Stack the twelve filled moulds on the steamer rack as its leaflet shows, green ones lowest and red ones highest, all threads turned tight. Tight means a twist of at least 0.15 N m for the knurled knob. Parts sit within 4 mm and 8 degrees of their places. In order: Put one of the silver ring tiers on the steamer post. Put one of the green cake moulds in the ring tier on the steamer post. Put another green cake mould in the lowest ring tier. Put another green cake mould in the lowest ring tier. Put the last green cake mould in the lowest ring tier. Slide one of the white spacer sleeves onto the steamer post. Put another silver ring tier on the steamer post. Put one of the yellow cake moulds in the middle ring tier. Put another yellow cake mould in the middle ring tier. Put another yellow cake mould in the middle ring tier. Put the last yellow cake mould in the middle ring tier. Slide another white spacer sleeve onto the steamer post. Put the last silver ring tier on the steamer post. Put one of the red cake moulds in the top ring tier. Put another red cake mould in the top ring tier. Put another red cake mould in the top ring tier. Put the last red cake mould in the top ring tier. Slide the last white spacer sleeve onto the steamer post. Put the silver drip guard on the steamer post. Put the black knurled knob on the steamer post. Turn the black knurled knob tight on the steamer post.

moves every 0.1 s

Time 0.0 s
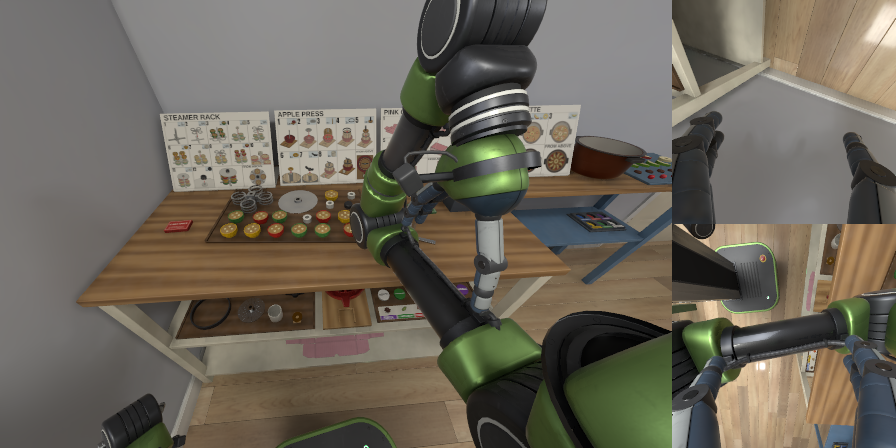C542 R535557298500600500477500597126t500425646i512574647m488574647e522583341 L381701264459588524516533407126t500575645i512426647m488426647e463659208 E486541

R500500499
R500499499 L500499499
R500496499e500497500 L500496499e500497500
R501492499e501493500 L500492499e500493500
R501488499e501489500 L501488500e500488500
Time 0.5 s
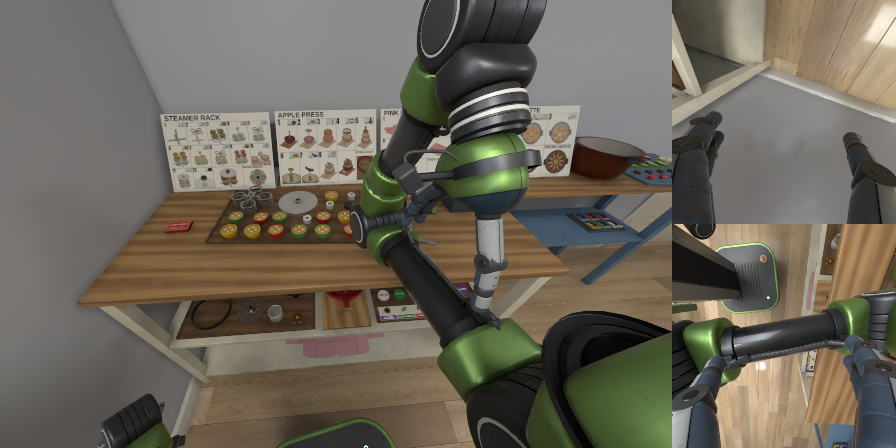C542 R534557298500600500477500597126t500425646i512574647m488574647e522583341 L381701264459588524516533407126t500575645i512426647m488426647e463659208 E486541

R501484499e501485500 L501484500e500484500
R500480499e500481500 L501480500e500480500
R500476499e500477500 L500476499e500476500
R500472499e500473500 L500472499e500474500
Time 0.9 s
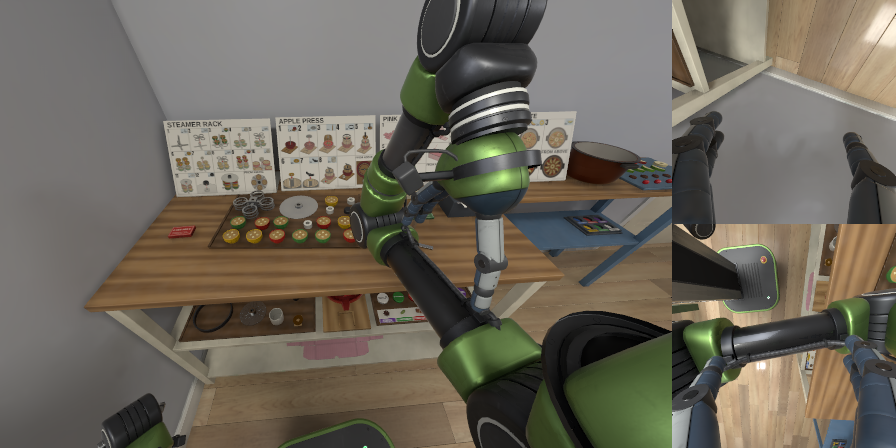C542 R534557298500600500477500597126t500425646i512574647m488574647e522584341 L381701264459588524516533407126t500575645i512426647m488426647e463661208 E486541

R501469499e500469500 L500468499e499473501
R501466499e500467501 L500466500e499473501
R501468499e500469500 L500468500e499473501
R500470499e500470500 L500470500e499473501
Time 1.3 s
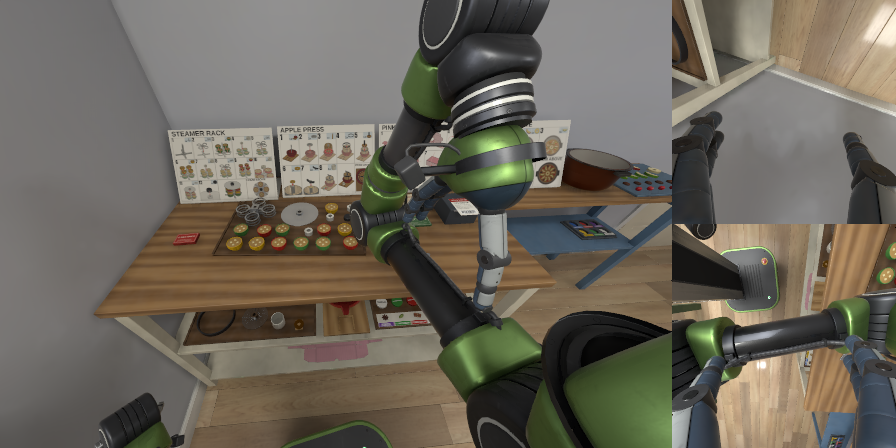C542 R535555298500600500477500597126t500425646i512574647m488574647e522582342 L381700264459588524516533407126t500575645i512426647m488426647e462661208 E486541

R500472499e500473500 L500472499e500473500
R500472499e500473500 L500472499e500473500
R501474498e500474500 L500473499e500473500
R501473498e500474500 L500473500e500473500
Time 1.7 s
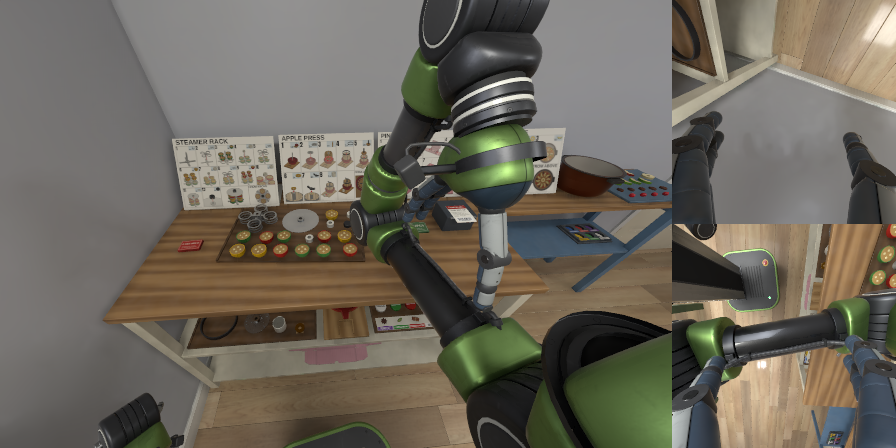C542 R535555298500600500477500597126t500425646i512574647m488574647e522582341 L381699264459588524516533407126t500575645i512426647m488426647e463661208 E486541

R501472499e500473500 L500472500e499473500
R500472499e500473500 L500472500e500472500
R500472499e500473500 L500471499e500472500
R500472499e500473500 L501472499e500472500
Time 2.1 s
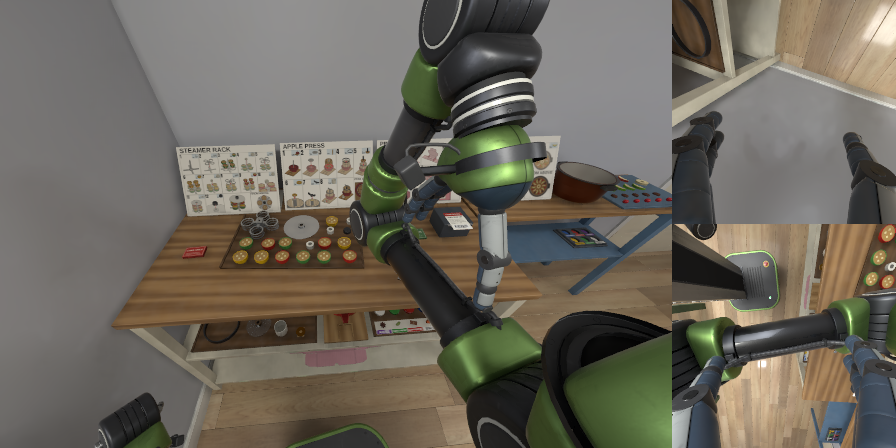C542 R535555298500600500477500597126t500425646i512574647m488574647e522582341 L381699264459588524516533407126t500575645i512426647m488426647e462661208 E486541

R501473499e500474500 L501473499e500472500
R501471499e500472500 L501472499e500472500
R501472499e500473500 L500472500e499472500
R500472499e500473500 L500472500e499472500
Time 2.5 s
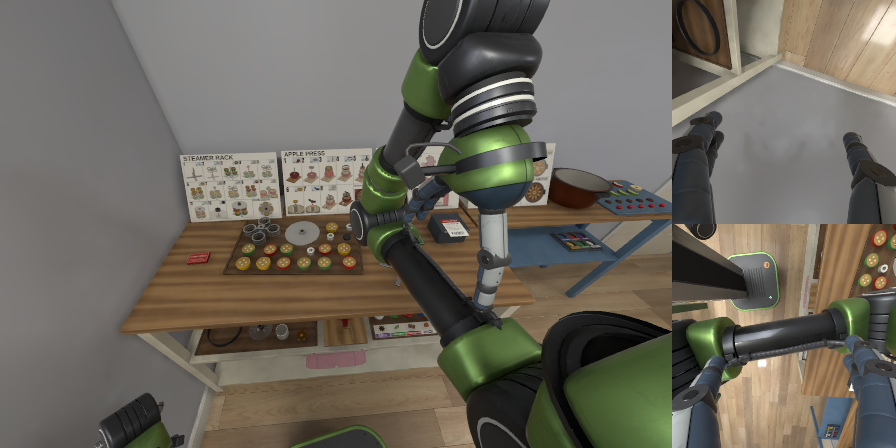C542 R535555298500600500477500597126t500425646i512574647m488574647e522582341 L381700264459588524516533407126t500575645i512426647m488426647e463661208 E486541

R500471498e500472500 L500471499e499472501
R500471498e500472500 L500471499e500472500
R501472498e500473500 L500471499e500472500
R501473499e500474500 L500472499e500472500
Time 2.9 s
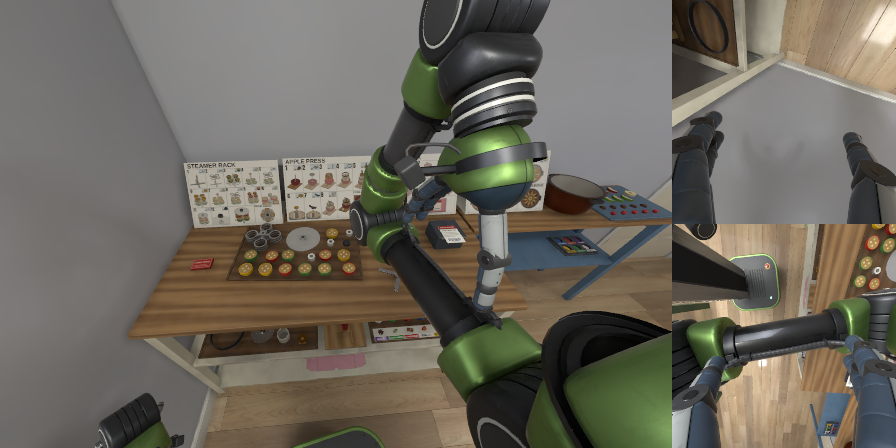C542 R535556298500600500477500597126t500425646i512574647m488574647e522582341 L381700264459588524516533407126t500575645i512426647m488426647e463661208 E486541

R501472499e500473500 L500472499e499472500
R500472499e500473500 L500472499e500472500
R500471499e500472500 L501471500e499472500
R500472499e500473500 L501472500e499472500
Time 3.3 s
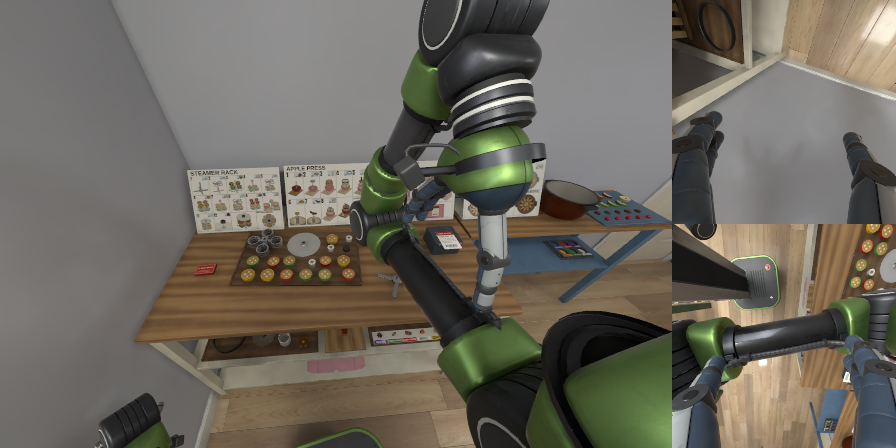C542 R534556298500600500477500597126t500425646i512574647m488574647e522581341 L381700264459588524516533407126t500575645i512426647m488426647e463660208 E486541

R501471499e500472500 L501471500e499472500
R501471499e500472500 L500471499e500472500
R501471499e500472500 L500471499e500472500
R501472498e500473500 L500471499e500472500
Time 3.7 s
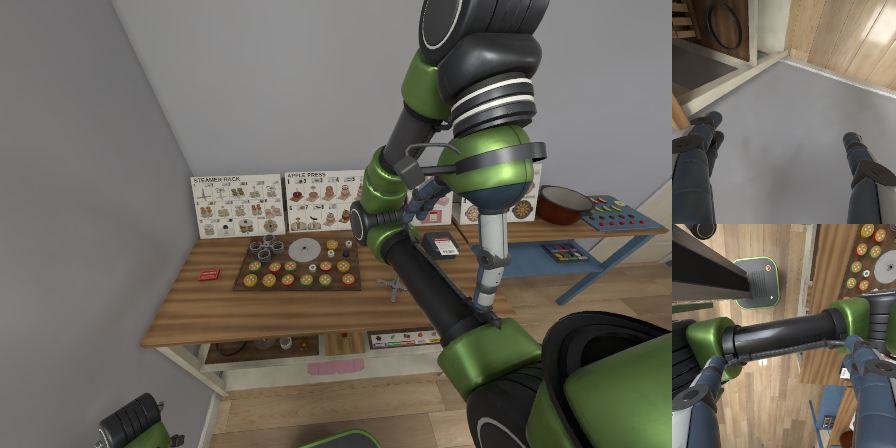C542 R535555298500600500477500597126t500425646i512574647m488574647e522581341 L381700264459588524516533407126t500575645i512426647m488426647e463660208 E486541

R500472498e500473500 L500472499e500472500
R500472498e500473500 L500472499e500472500
R500471499e500472500 L500471499e499472500
R501472499e500473500 L501471499e499472500
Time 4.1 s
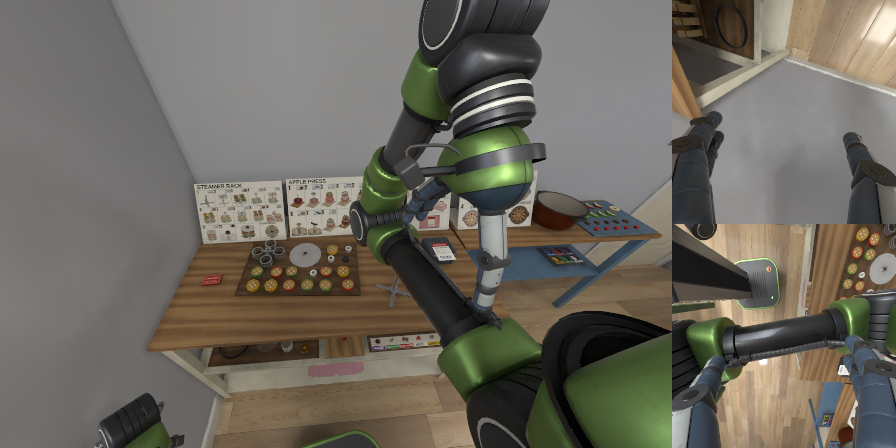C542 R534556298500600500477500597126t500425646i512574647m488574647e522582341 L381700264459588524516533407126t500575645i512426647m488426647e463661208 E486541

R501471499e501472500 L501471499e499472500
R501472499e501473500 L500472499e499472500
R501471499e500472500 L500472499e499472500
R501472498e500473500 L500472499e499472500
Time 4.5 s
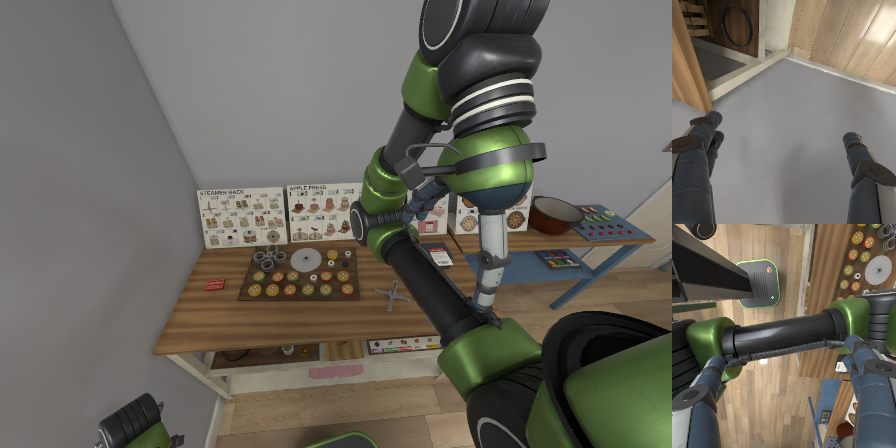C542 R535556298500600500477500597126t500425646i512574647m488574647e522582341 L381700264459588524516533407126t500575645i512426647m488426647e463661208 E486541

R500474498e500475500 L500474500e500472500
R500478498e500479499 L500477499e500472499
R500482499e500483499 L501481499e500476499
R501486499e501487499 L501486499e500482500
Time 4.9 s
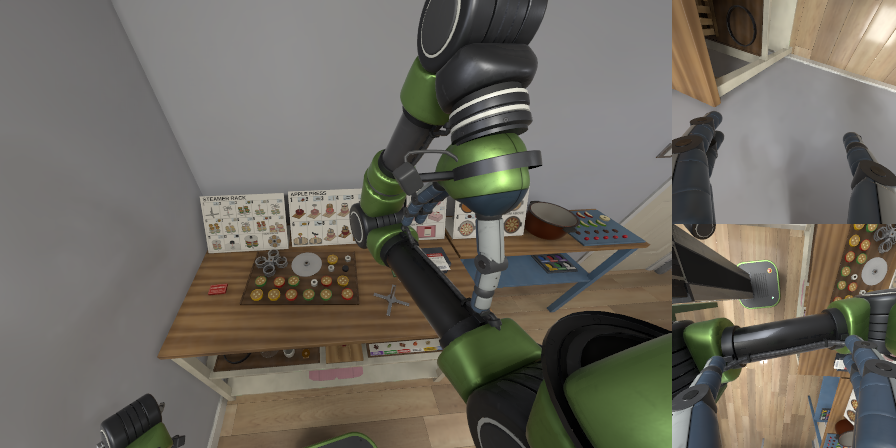C542 R534557298500600500477500597126t500425646i512574647m488574647e522583341 L381701264459588524516533407126t500575645i512426647m488426647e463660208 E486541

R501490499 L501490499e500489500
hold
hold
hold
hold
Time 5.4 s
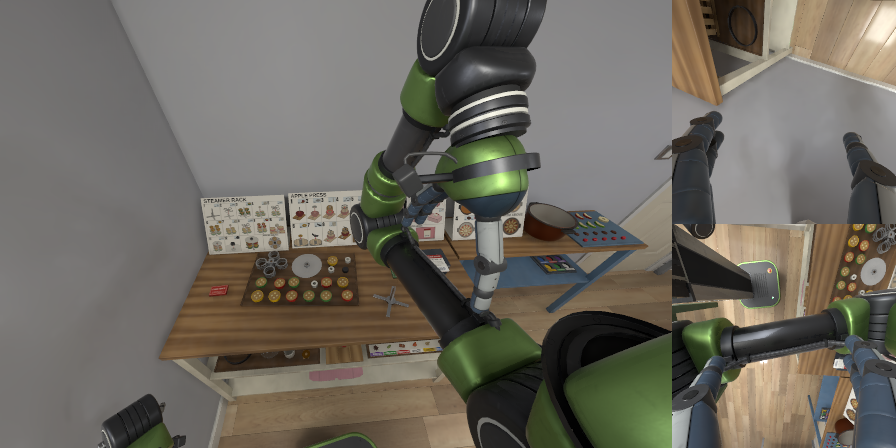C542 R535558298500600500477500597126t500425646i512574647m488574647e523583341 L381702264459588524516533407126t500575645i512426647m488426647e463659207 E486541

B501500497
B503500489
B506500477
B509500465
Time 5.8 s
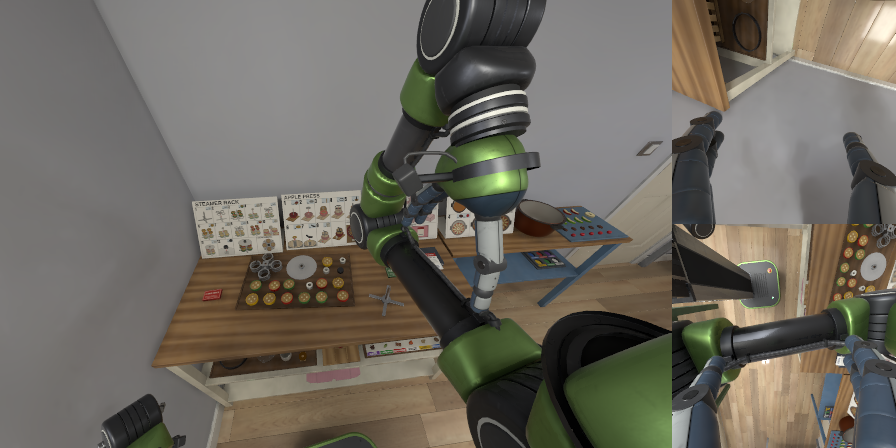C542 R535557298500600500477500597126t500425646i512574647m488574647e521583342 L381702264459588525516533407126t500575645i512426647m488426647e463659207 E486541

B512501455
B515501445
B518500437
B519500430
